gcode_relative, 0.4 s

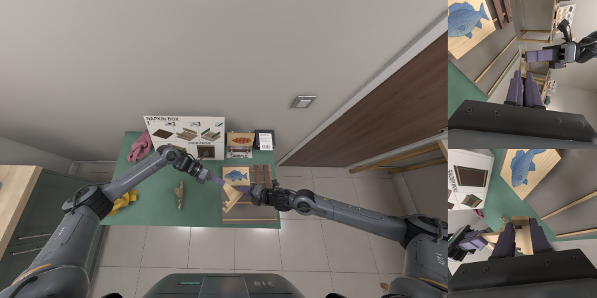R 299 -97 1010, 23 63 -74, -51 -57 -64, 30. L 337 12 1049, -35 -83 -43, -32 -33 89, 8. Base. Head 0 69. Camera 216 0 1801, 36 0 -93, 0 -100 0

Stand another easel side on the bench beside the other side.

T1 G91 G1 X-0.5 Y-0.5 Z0.4 A0.0 B0.0 C0.0 S42.8
T2 G91 G1 X0.0 Y0.0 Z0.0 A0.0 B0.0 C0.0 S0.0
